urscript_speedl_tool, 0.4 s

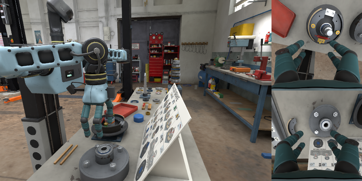R -114 216 408, 0 100 0, 15 0 99, 69, tips 19 -42 131, 19 43 131, -19 42 131, -19 -43 131. L -180 221 736, 0 100 1, 8 1 -100, 65, tips 19 40 131, 19 -40 131, -19 -40 131, -19 40 131. Base. Camera 1258, 0 25 97, 100 1 0

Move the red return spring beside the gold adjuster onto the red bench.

speedl(in_tool([0.000, 0.000, 0.000, 0.00, 0.00, 0.00]), a=5) # right
rq_move(99) # right
set_thumb([0.000, 0.000, 0.000]) # right
set_index([0.000, 0.000, 0.000]) # right
set_middle([0.000, 0.000, 0.000]) # right
set_ring([0.000, 0.000, 0.000]) # right
speedl(in_tool([-0.020, 0.029, 0.143, 0.00, 0.00, 0.24]), a=5) # left
rq_move(107) # left
set_thumb([0.000, 0.000, 0.000]) # left
set_index([0.000, 0.000, 0.000]) # left
set_middle([0.000, 0.000, 0.000]) # left
set_ring([0.000, 0.000, 0.000]) # left
set_base([0.000, 0.000, 0.000])
